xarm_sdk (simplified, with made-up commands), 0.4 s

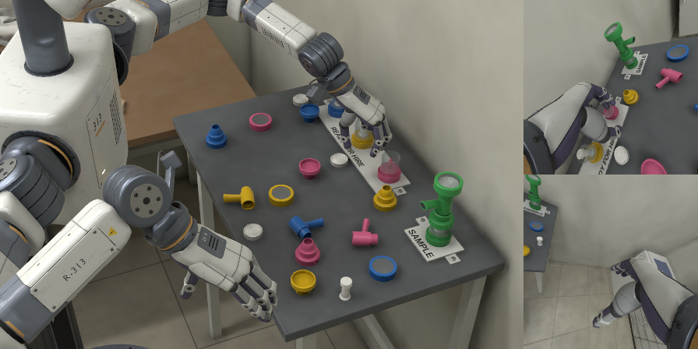R 400 -330 319, 0 0 -100, 100 0 0, 96, tips 15 -12 123, 21 106 124, 4 106 125, -13 107 122, -28 104 102. L 575 287 113, -1 -2 -100, -98 21 0, 42, tips 15 -18 124, 24 -75 126, 6 -75 125, -10 -41 65, -22 -39 58. Base. Camera 561 -1046 1186, -11 74 -66, 99 14 -1
right.set_servo_cartesian([400.0, -330.1, 318.8, -180.0, 0.0, 90.0])
right.set_gripper_position(850)
right.move_thumb(14.9, -12.0, 123.1)
right.move_index(21.1, 105.6, 124.2)
right.move_middle(3.9, 106.3, 125.3)
right.move_ring(-12.5, 106.7, 121.6)
right.move_little(-28.1, 104.4, 102.2)
left.set_servo_cartesian([574.6, 286.6, 112.9, 179.8, -1.1, -101.8])
left.set_gripper_position(375)
left.move_thumb(15.0, -17.8, 124.4)
left.move_index(23.6, -75.2, 125.8)
left.move_middle(6.3, -75.2, 125.4)
left.move_ring(-10.0, -40.9, 65.2)
left.move_little(-21.7, -39.4, 58.1)
base.move(0.0, 0.0, 0.0)

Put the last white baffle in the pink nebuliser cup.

right.set_servo_cartesian([399.8, -329.9, 318.8, -180.0, 0.0, 90.0])
left.set_servo_cartesian([571.7, 183.0, 108.5, 180.0, -0.6, -105.6])
left.set_gripper_position(373)
left.move_thumb(14.6, -17.8, 124.4)
left.move_index(23.6, -75.1, 125.8)
left.move_middle(6.0, -76.0, 125.5)
left.move_ring(-10.0, -39.9, 65.6)
left.move_little(-21.6, -39.4, 59.3)
